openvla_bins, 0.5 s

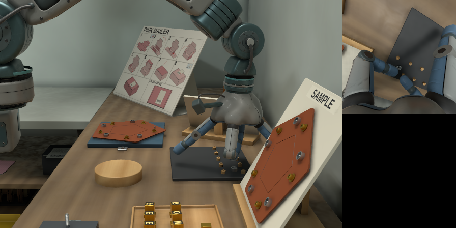R 134 105 907, -3 97 26, 29 -24 93, 12, tips 0 -16 127, 124 0 138, 0 16 127, -124 0 138. Base. Camera 358, 0 -97 -26

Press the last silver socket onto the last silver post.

129 142 131 128 128 128 20 128 128 128 128 128 128 128 128 128 128 128 128 128 128 128
